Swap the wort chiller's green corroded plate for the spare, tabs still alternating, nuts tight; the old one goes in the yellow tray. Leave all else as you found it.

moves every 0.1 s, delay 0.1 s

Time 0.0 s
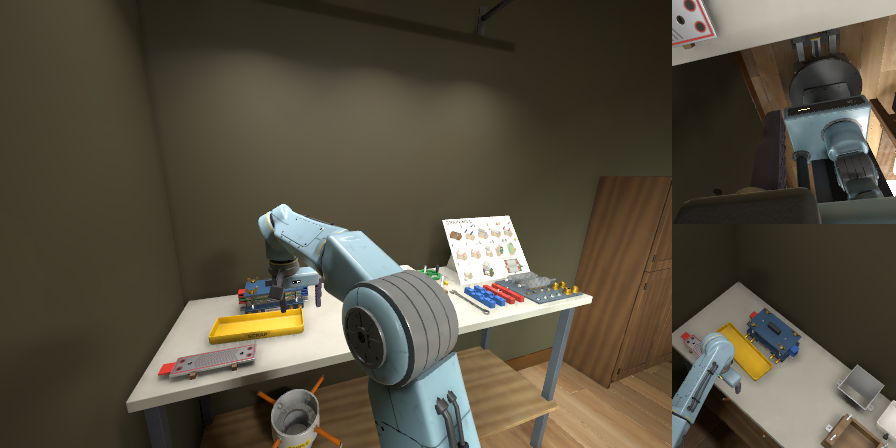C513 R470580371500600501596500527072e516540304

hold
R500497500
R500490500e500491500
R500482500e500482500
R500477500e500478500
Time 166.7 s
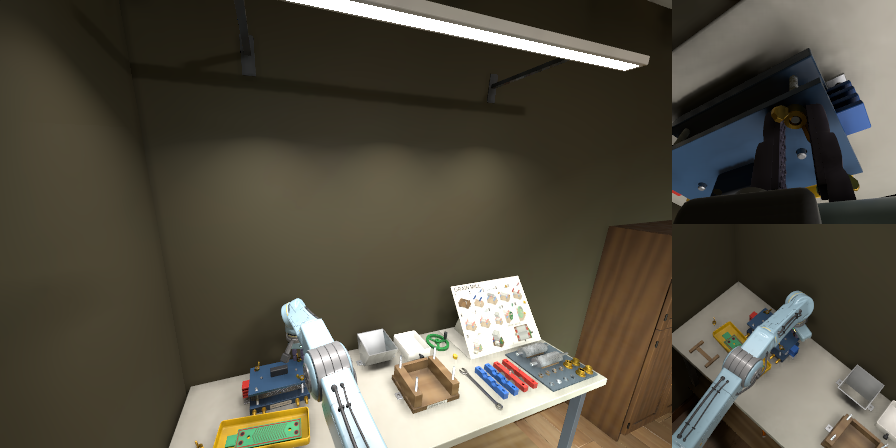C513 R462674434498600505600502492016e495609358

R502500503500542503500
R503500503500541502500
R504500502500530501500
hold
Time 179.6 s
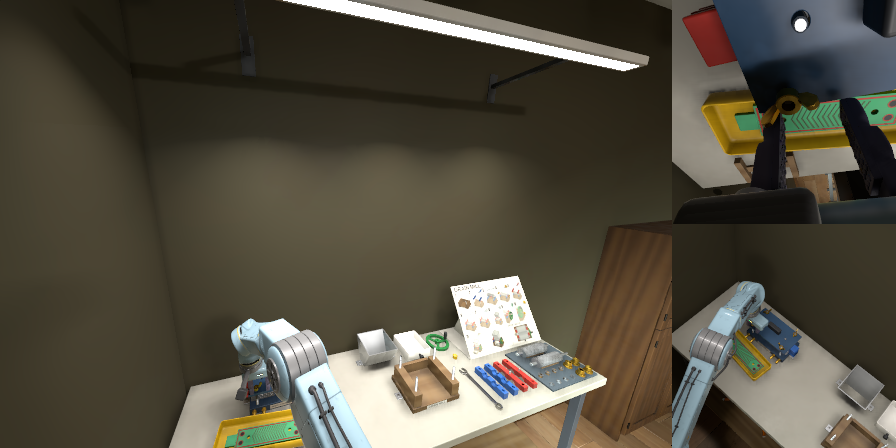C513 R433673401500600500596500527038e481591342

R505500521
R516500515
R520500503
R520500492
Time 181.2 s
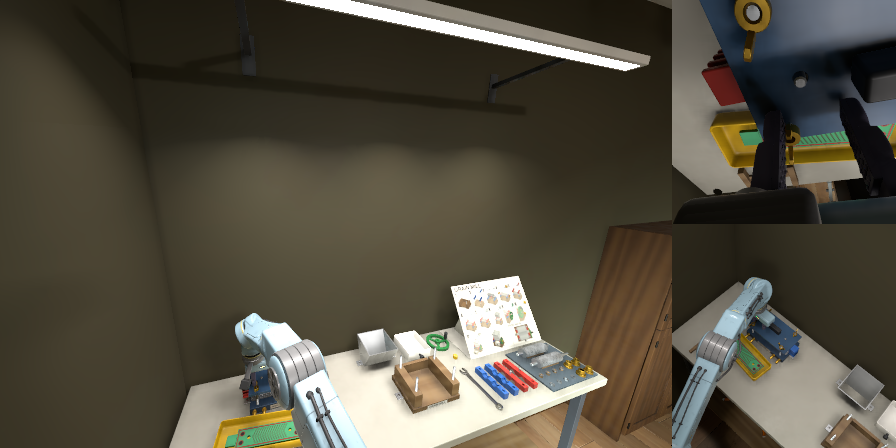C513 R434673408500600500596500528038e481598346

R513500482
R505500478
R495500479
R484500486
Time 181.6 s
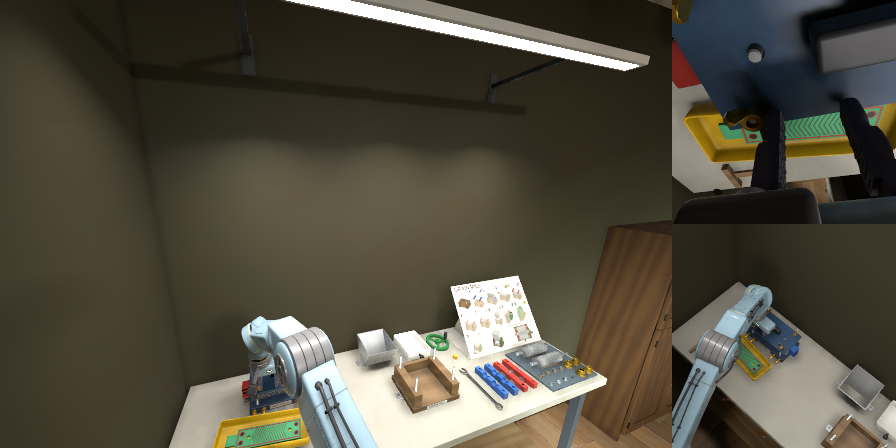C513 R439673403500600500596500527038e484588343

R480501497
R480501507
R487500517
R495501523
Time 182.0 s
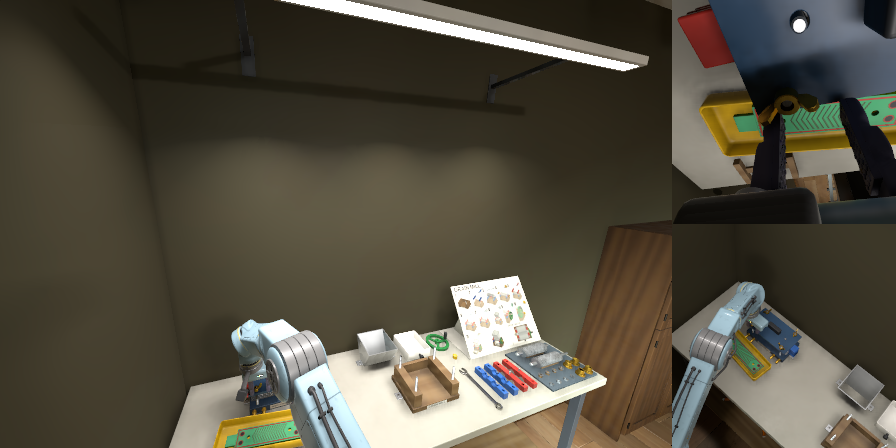C513 R433673401500600500596500527038e480591342

R505501521
R516501515
R521500504
R520500492
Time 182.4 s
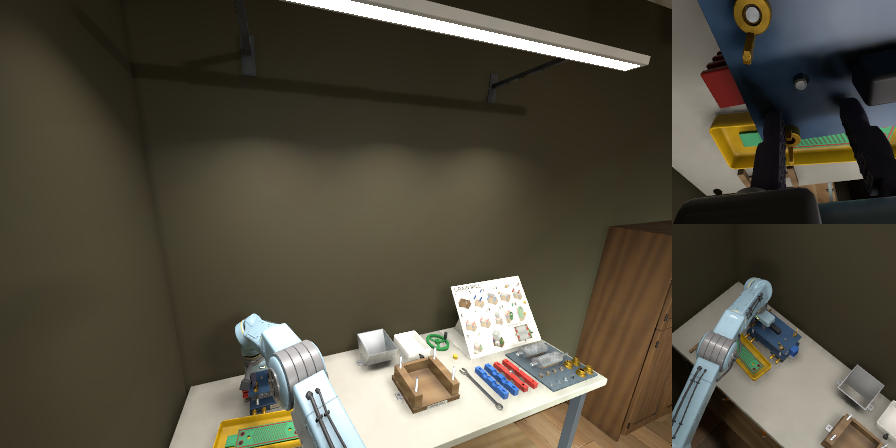C513 R434674408500600500596500528038e481598346

R513500482e511474494
R505500477
R495500480
R483499486
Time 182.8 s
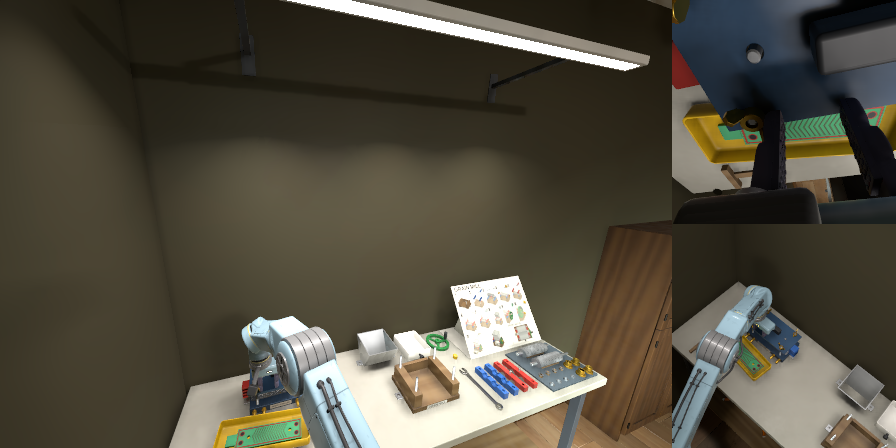C513 R440674403500600500596500527038e485588343

R479500497
R479500507
R481500511500496501500
R487500514501489502500
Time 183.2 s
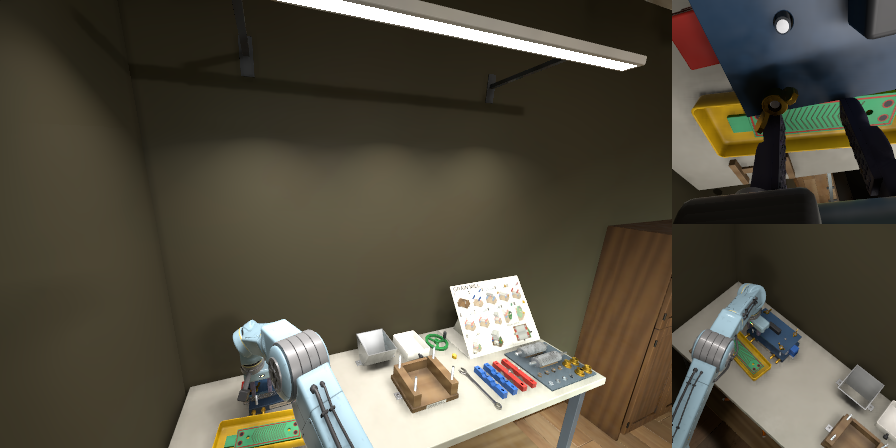C513 R434674400501600499596499527038e480591343

R497500508501480501496
R502499504501469501500
R503499503501471501475
R503499502501485501500
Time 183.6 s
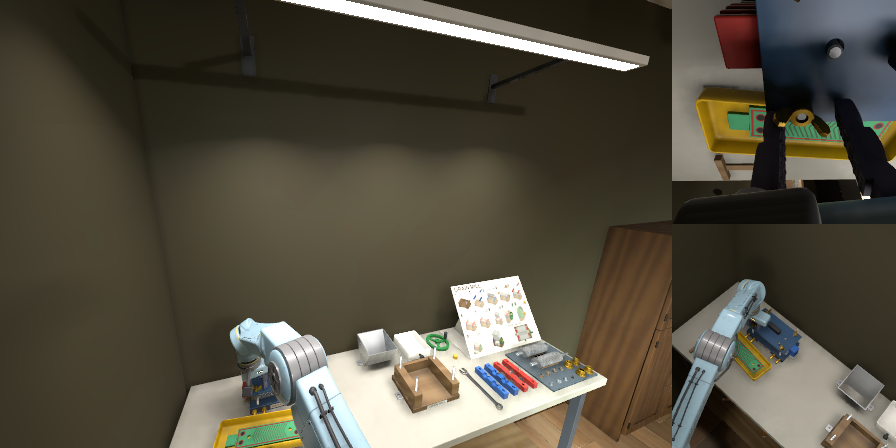C513 R432674402501600499585500553034e482594344

R502499502501496500500
hold
hold
hold
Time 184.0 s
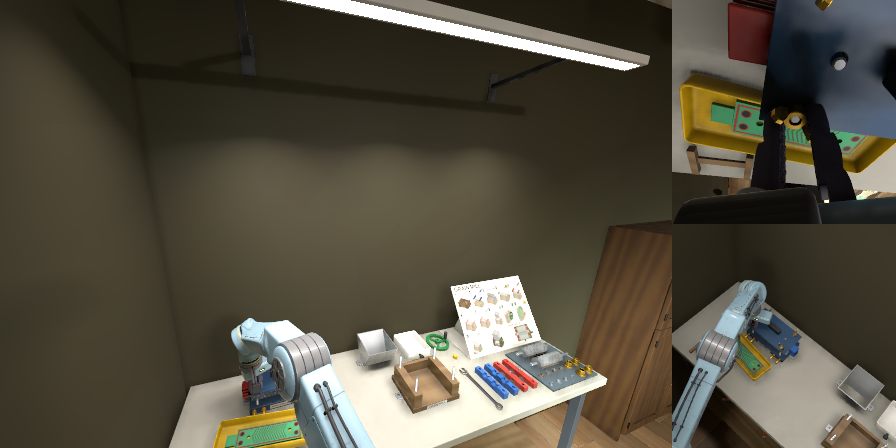C513 R433674402500600500577500564016e483593344

R500500501500509500495
R499500502500526500500
R499500503500537500500
R499500503500541500500
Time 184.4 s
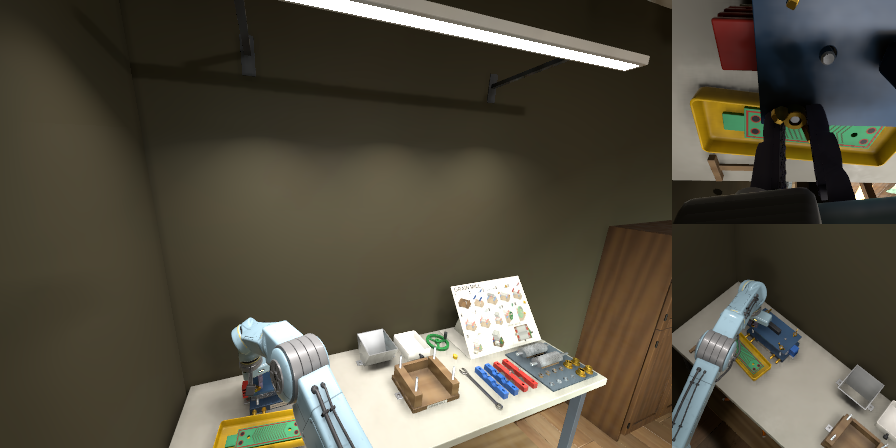C513 R432674403500600500590500544016e482594344

R500500503501542500500
R500500503501541499500
R500500503500542499500
R501500503500542500500
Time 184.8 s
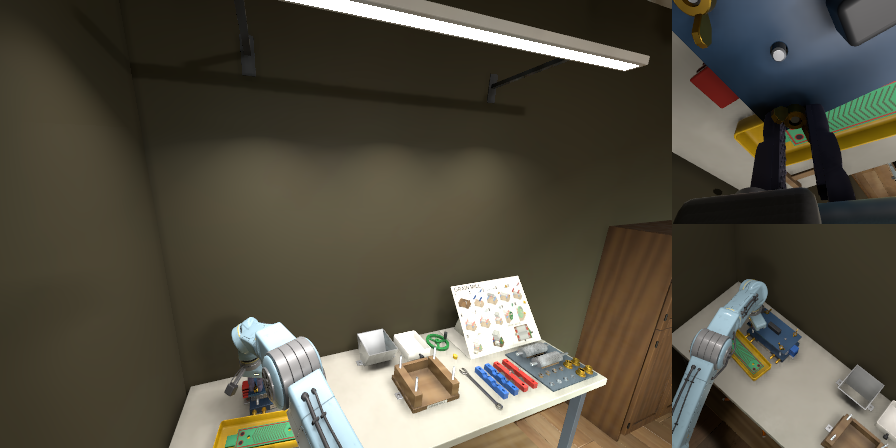C513 R432674404500600500599500485016e478594342

R501500503500542500500
R501500503500542500500
R501500502500532500500
R501500501500517500500
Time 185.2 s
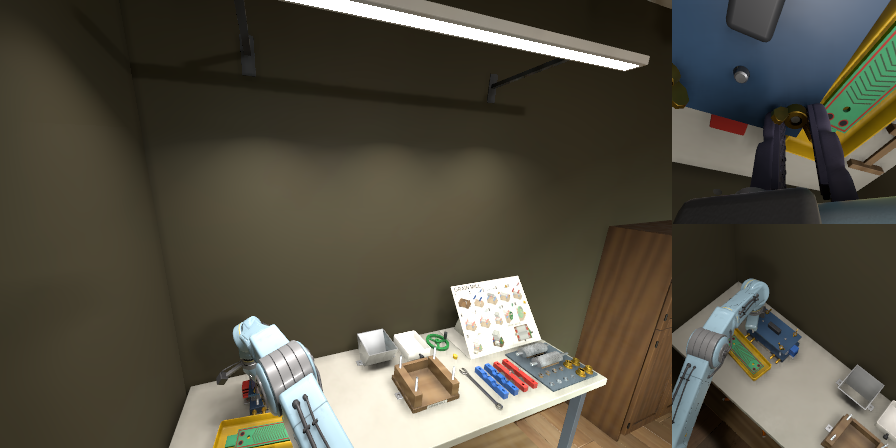C513 R432674405500600500574500433018e476596341

R501500500500507500500
hold
hold
R500500500500489499510
R499499499500476499507
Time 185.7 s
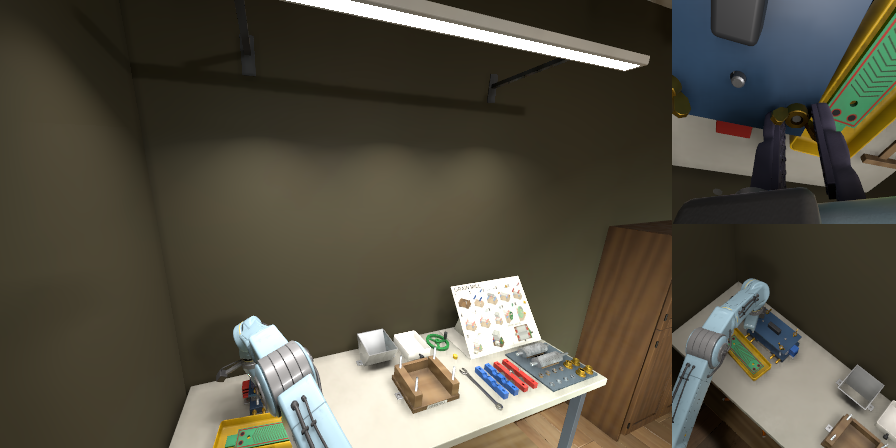C513 R432674405500600500572500431019e475596340

R497492500500480500500
R497485501500490500500
R504482502500489500500
R513485502500482500500
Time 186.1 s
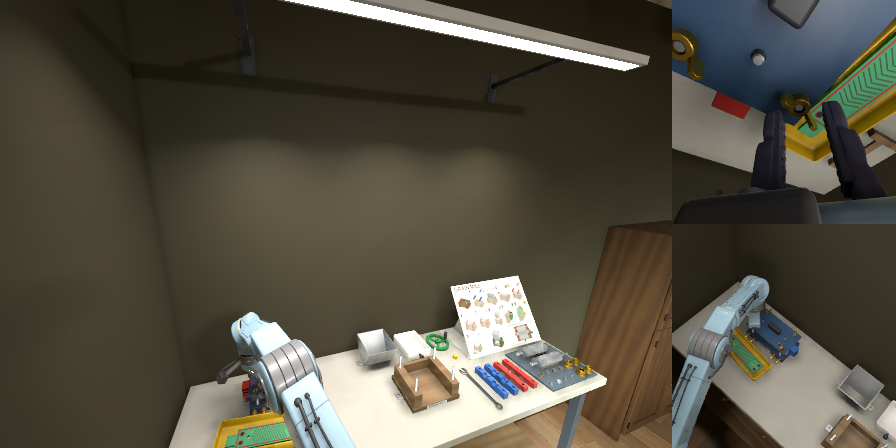C513 R432670405500600500588500453026e476595341

R524491504500469500500
R531497505500458500497
R536500506499452500500
R536499506499452500500
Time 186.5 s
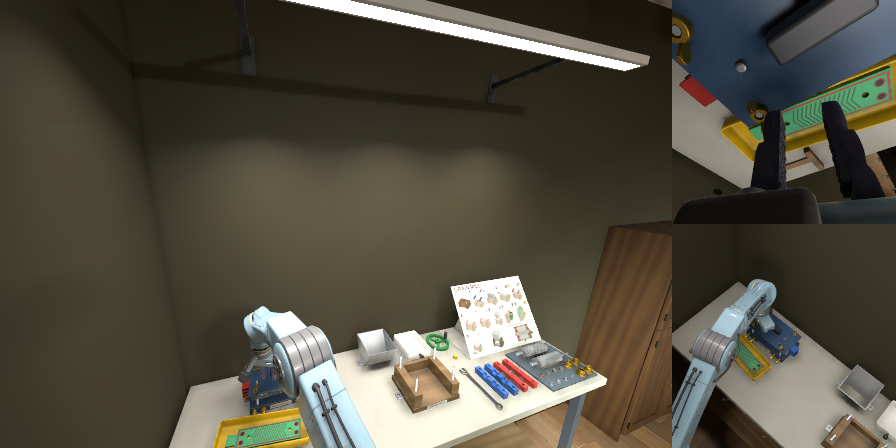C513 R443666407500600500600500502024e484588342

R535499506500452501500
R535500506500452501500
R536500506500452500500e535491511
R535501506500453500500
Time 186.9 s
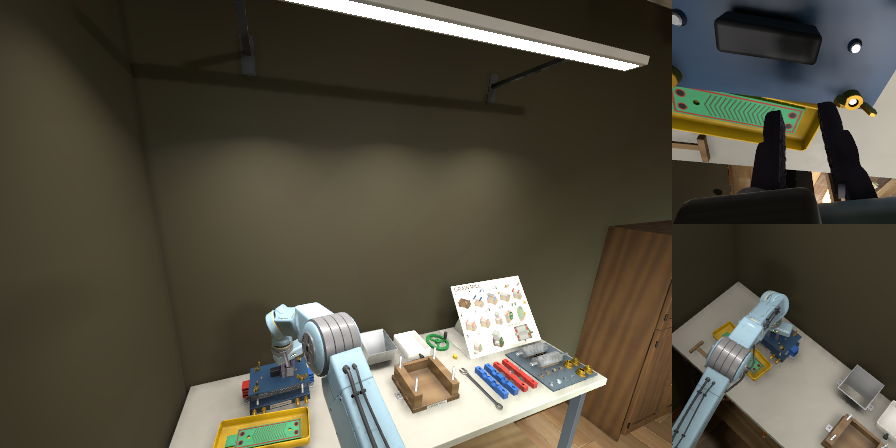C513 R458666410500600500574500568024e497582346

R527503505500463500500
R519505503500473500500
R509504501500486500500
R504501501500495500500
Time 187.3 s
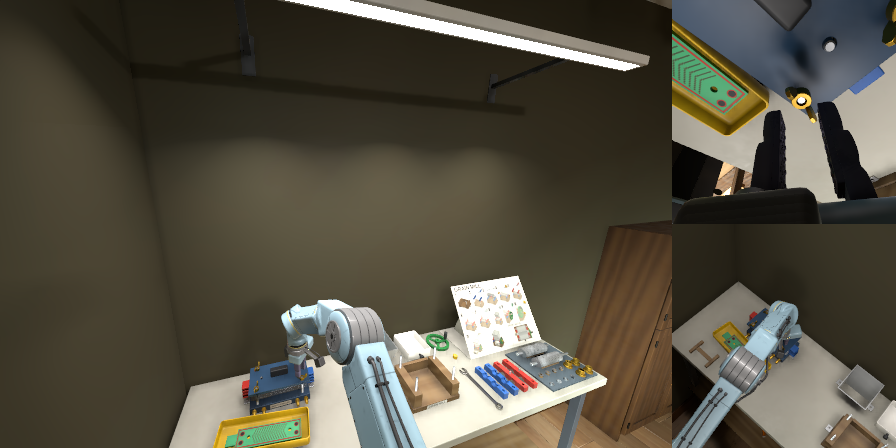C513 R469668411500600500532500595024e509580350

R500500500
hold
R500501500
R500506500500502500500
R500512501500504500500
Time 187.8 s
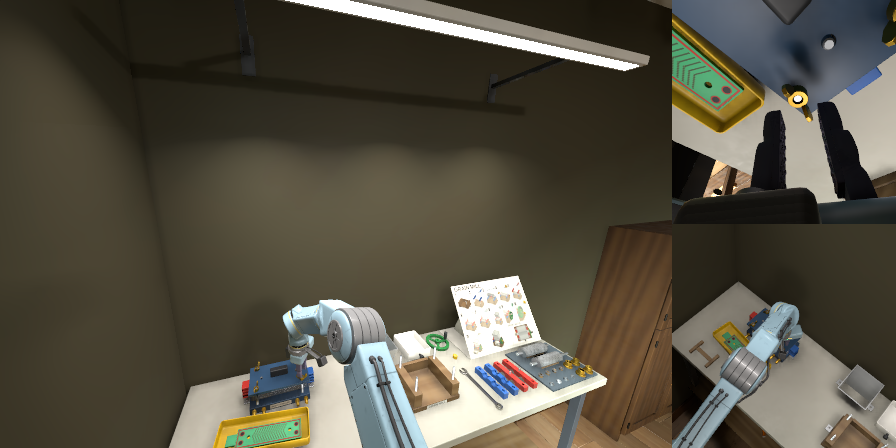C513 R469668412500600500531500595024e510580350

R500514501500505500500
R500512501500505500489
R500507502500509500500
R500503503500516500500
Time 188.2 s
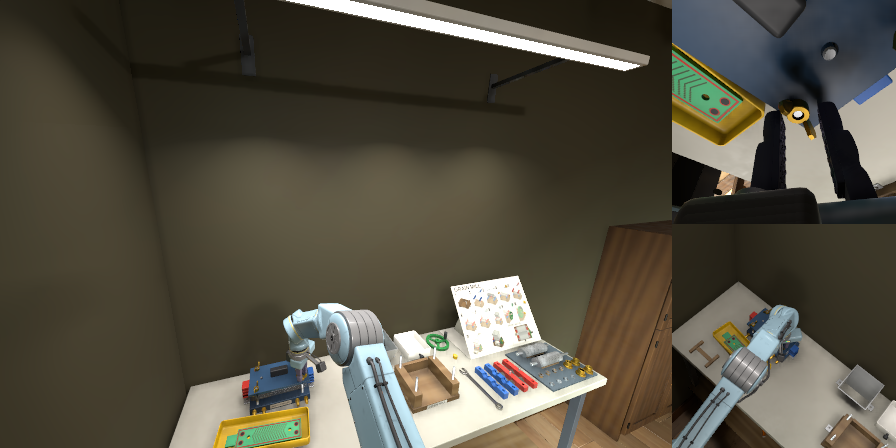C513 R469673412500600500537500593022e509583352

R498500502500527500500
R498501502500538500500
R498501503500544500496
R498501503500544499500
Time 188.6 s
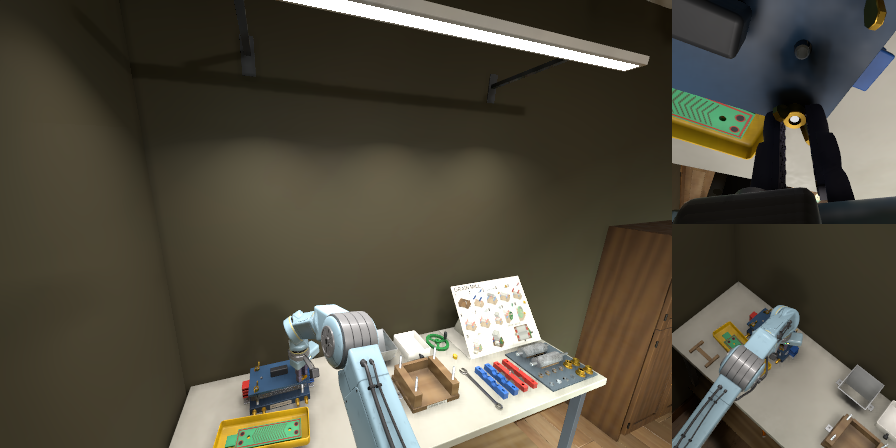C513 R469674413500600500569500572015e506583351

R499501503500543499500
R499501503501543499500
R500500503501544500500
R500500503500545500500
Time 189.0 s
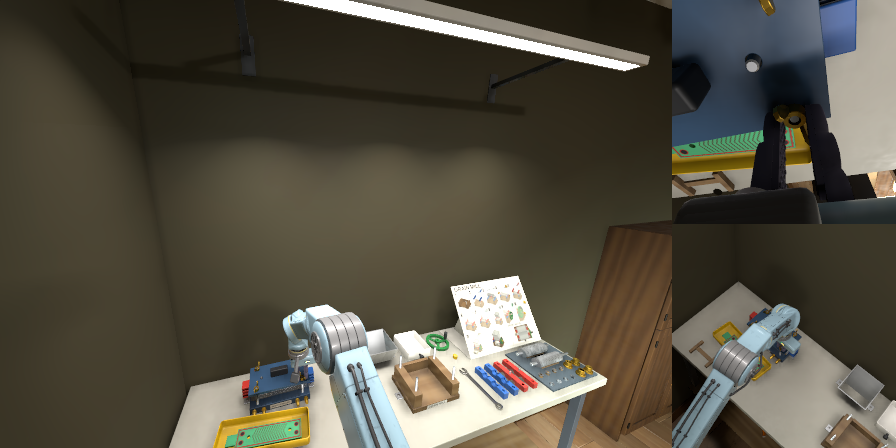C513 R468674414500600500599500516015e500584349

R501501503500544500500
R501501503500544500500
R502501503500544500500
R502501502500544500500
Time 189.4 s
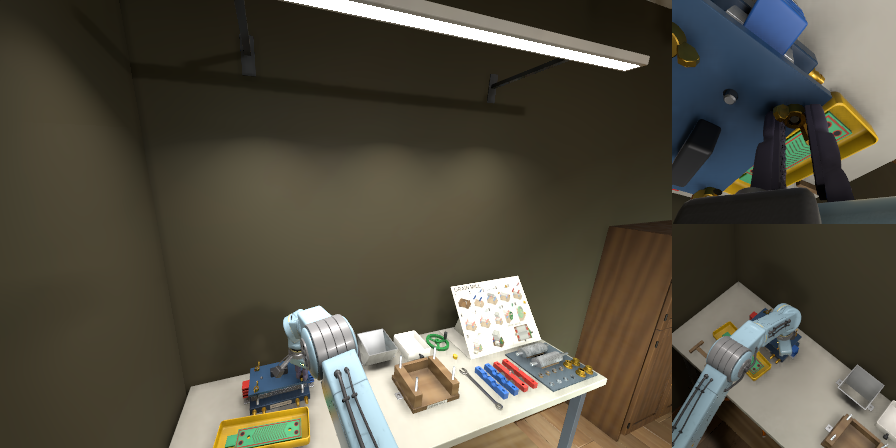C513 R469674415500600500588500452015e495585347

R502501502500543499500
R503501501500544499500
R503501501500543500500
R503501500500544500500
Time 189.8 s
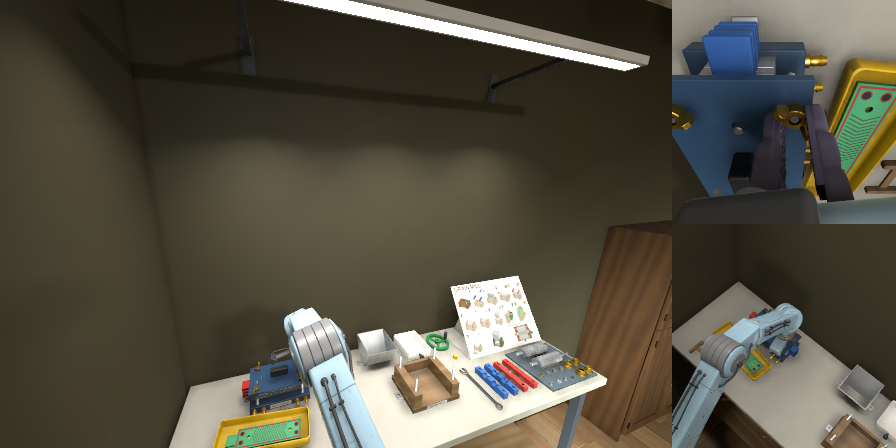C513 R469674416500600500541500409015e490586345

R503501500500544500500
R503500499500543500500
R503500499500544500500
R503500498500542500500
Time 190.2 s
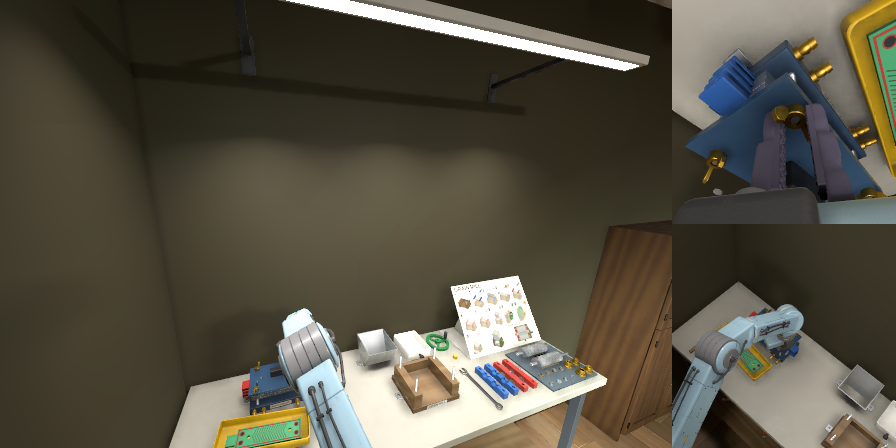C513 R470674416500600500478500403015e486587343

R502500499500527500500
hold
hold
hold
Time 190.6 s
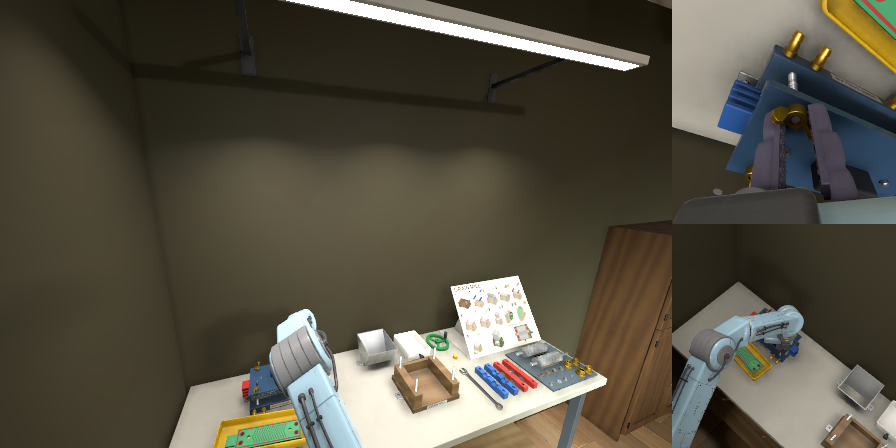C513 R471674416500600501443500418017e483588342

R500500498499510500500
R501500498499515500500
R501500498499512500500
hold
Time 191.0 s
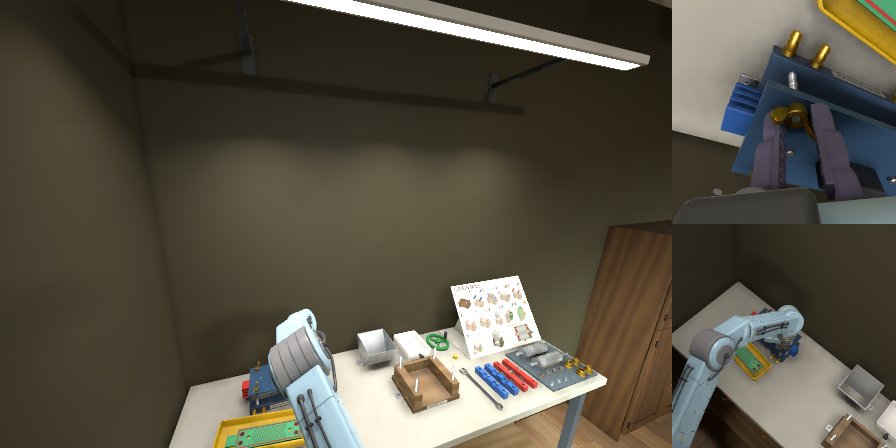C513 R471674416500600501437500422019e482589341

R500500498499506500500
hold
hold
R500500499499490500510
R499499500499476500507
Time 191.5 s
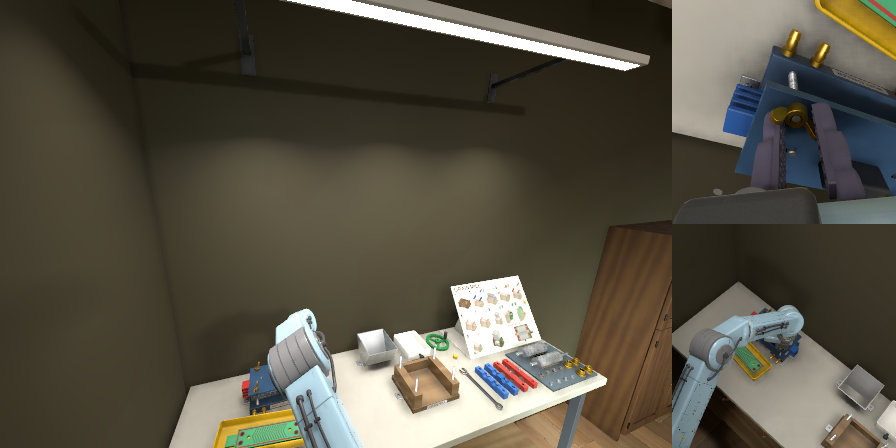C513 R471674416500600500437500422019e482589342

R500493502500480500500
R501484502500490500500
R503477498
R505474491500500500540
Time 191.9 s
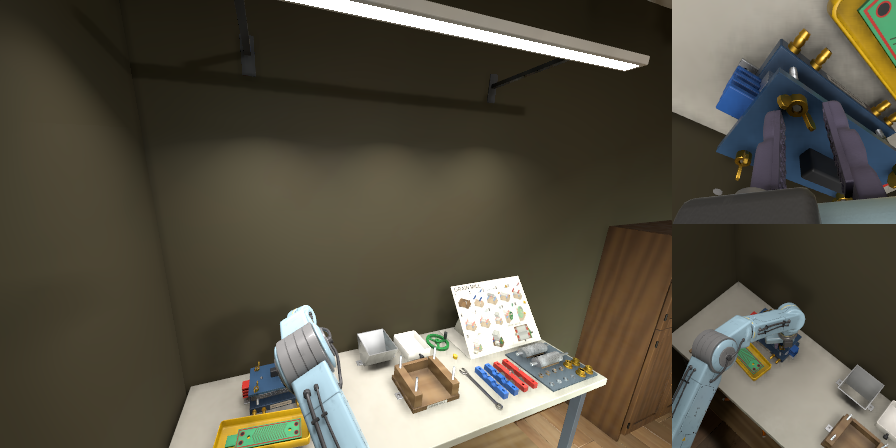C513 R471669416500600500459500409027e485587342

R509473479500500500540
R513474467500500499540e508460474
R516473461500500500539e511457469
R517475461
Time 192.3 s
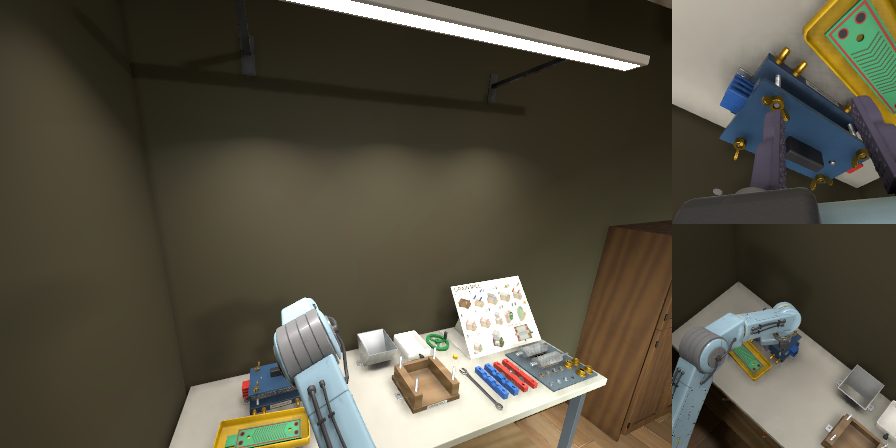C513 R476658406500600500459500409052e487574335

R514480468
R509486478
R504493489
hold
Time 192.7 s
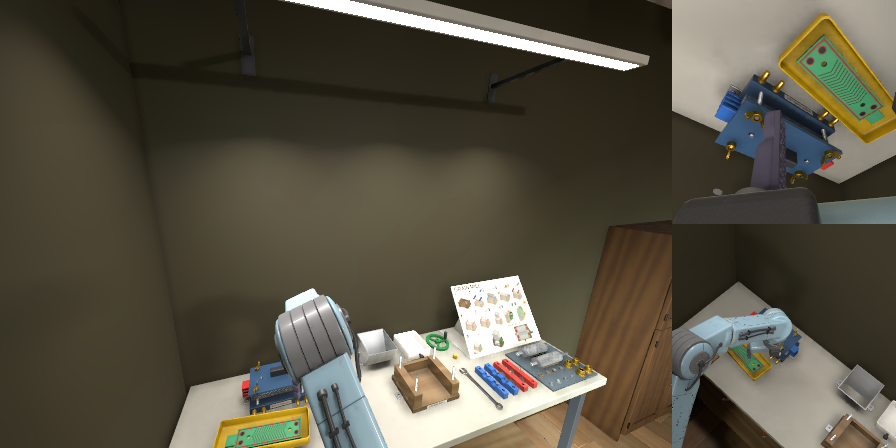C513 R481650394499600501459500409072e491560323

hold
hold
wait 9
R501500500
hold
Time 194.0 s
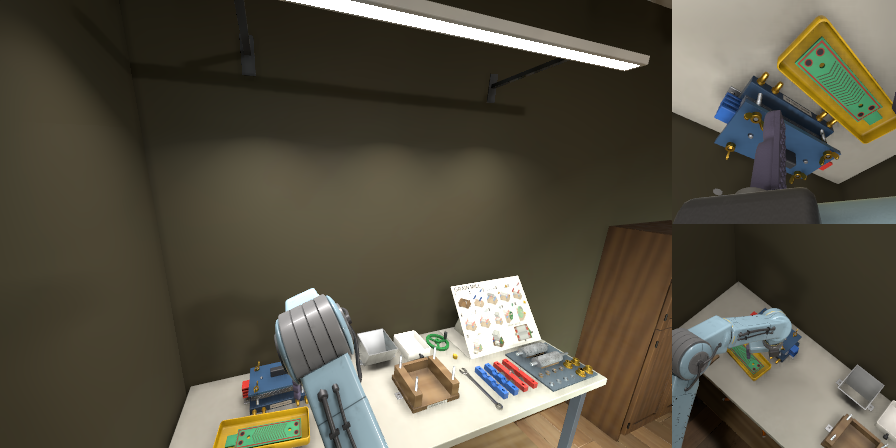C513 R481650394500600500459500409072e492560322

hold
hold
hold
hold
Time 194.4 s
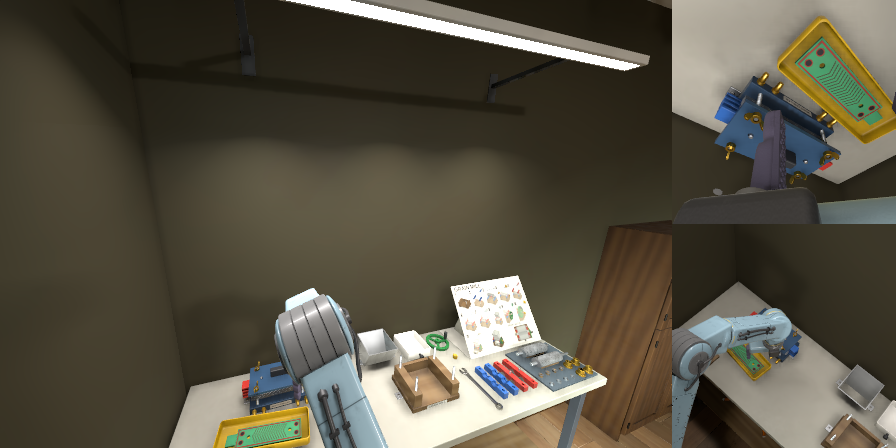C513 R481650394500600500459500409072e492560322

done
